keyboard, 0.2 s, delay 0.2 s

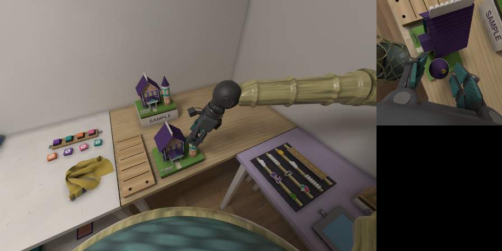R 29 453 399, -39 92 9, 22 0 97, 60. Base. Head 5 45. Camera 621, 0 70 71, 100 0 0

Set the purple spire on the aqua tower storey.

> d3 r9 s1
